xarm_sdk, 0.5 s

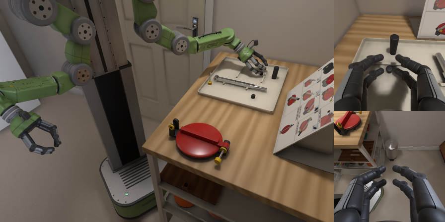R 302 -320 111, 56 43 -71, 56 -83 -6, 13, tips 18 -15 147, 18 15 147, -18 15 146, -18 -15 146. L 287 741 45, 71 42 -57, 51 -86 0, 25, tips 19 20 146, 18 -21 146, -18 -20 147, -18 20 147. Base. Camera 968 -202 671, -68 35 -64, 51 86 -7
right.set_servo_cartesian([302.1, -319.7, 110.8, -175.4, -44.7, 30.5])
right.set_gripper_position(91)
right.move_thumb(18.4, -14.6, 146.7)
right.move_index(18.4, 14.8, 146.6)
right.move_middle(-18.4, 15.0, 146.3)
right.move_ring(-18.4, -15.0, 146.3)
left.set_servo_cartesian([286.5, 741.4, 45.3, -179.9, -54.9, 30.3])
left.set_gripper_position(169)
left.move_thumb(18.6, 20.5, 146.4)
left.move_index(18.4, -20.6, 146.5)
left.move_middle(-18.4, -20.4, 146.7)
left.move_ring(-18.4, 20.3, 146.6)
base.move(0.0, 0.0, 0.0)

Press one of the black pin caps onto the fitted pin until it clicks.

right.set_servo_cartesian([302.1, -319.6, 110.9, -175.4, -44.8, 30.5])
right.set_gripper_position(92)
right.move_thumb(18.4, -14.8, 146.8)
right.move_index(18.4, 14.6, 146.8)
right.move_middle(-18.4, 15.4, 146.4)
right.move_ring(-18.4, -15.3, 146.4)
left.set_servo_cartesian([295.6, 745.9, 34.1, -180.0, -54.9, 30.4])
left.set_gripper_position(151)
left.move_thumb(18.6, 18.5, 146.4)
left.move_index(18.4, -18.6, 146.5)
left.move_middle(-18.4, -17.4, 146.7)
left.move_ring(-18.4, 17.2, 146.6)
base.move(-0.2, 0.1, 0.0)
